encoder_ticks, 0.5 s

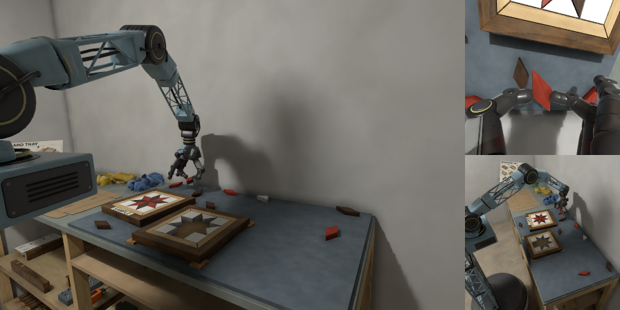R joints -3 65 8 65 -4 48 -72, 911 123 90, 2 8 -100, 17 98 8, 28, tips 0 -28 158, 30 103 172, 0 24 160, -30 106 172. Torso joints 666. Base. Camera -181 -535 420, 92 36 -17, 36 -93 -4
2019,2788,2139,2791,2005,2597,1229,28,0,-28,158,30,103,172,0,24,160,-30,106,172,666,0,0,2048

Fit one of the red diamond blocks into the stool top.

2071,2652,2098,3096,2058,2424,1325,14,0,-25,157,30,100,174,0,19,158,-30,110,169,666,0,0,2048
